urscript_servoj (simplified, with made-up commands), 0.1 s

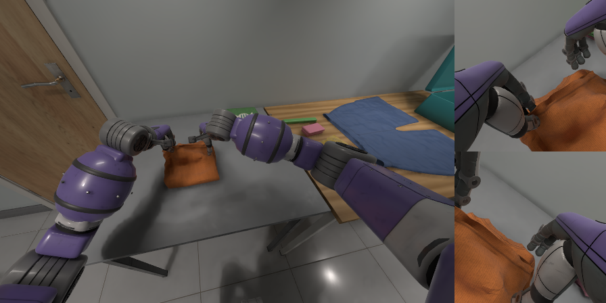R joints 86 25 -68 92 27 -67 57, 616 -20 858, 11 8 -99, 98 14 13, 66, tips 15 6 124, 21 88 126, 4 88 126, -13 88 122. L joints 61 23 -29 106 20 -79 28, 591 107 888, 15 -8 -99, -98 14 -16, 1, tips 16 -41 123, 21 -57 125, 4 -58 125, -12 -53 122. Torso joints 405. Base. Head -11 47. Camera 173 -16 1284, 67 -14 -73, -20 -98 0
right: servoj([1.4968, 0.4370, -1.1893, 1.5997, 0.4759, -1.1657, 0.9985])
right: rq_move(78)
right: set_thumb([0.015, 0.006, 0.124])
right: set_index([0.021, 0.088, 0.126])
right: set_middle([0.004, 0.088, 0.126])
right: set_ring([-0.013, 0.088, 0.122])
left: servoj([1.0602, 0.3942, -0.5028, 1.8523, 0.3523, -1.3776, 0.4870])
left: rq_move(252)
left: set_thumb([0.016, -0.041, 0.123])
left: set_index([0.021, -0.057, 0.125])
left: set_middle([0.004, -0.058, 0.125])
left: set_ring([-0.012, -0.053, 0.122])
set_torso([0.405])
set_base([0.000, 0.000, 0.0000])
set_head([-0.1995, 0.8207])

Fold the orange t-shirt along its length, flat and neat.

right: servoj([1.5024, 0.4408, -1.1853, 1.6109, 0.4932, -1.1799, 0.9967])
right: rq_move(66)
right: set_thumb([0.015, 0.003, 0.124])
right: set_index([0.021, 0.090, 0.126])
right: set_middle([0.004, 0.089, 0.126])
right: set_ring([-0.013, 0.090, 0.122])
left: servoj([1.0651, 0.3983, -0.4983, 1.8717, 0.3600, -1.4011, 0.4899])
left: rq_move(254)
left: set_thumb([0.016, -0.044, 0.122])
left: set_index([0.021, -0.054, 0.124])
left: set_middle([0.004, -0.057, 0.124])
set_base([0.000, 0.000, -0.0001])
set_head([-0.1970, 0.8206])
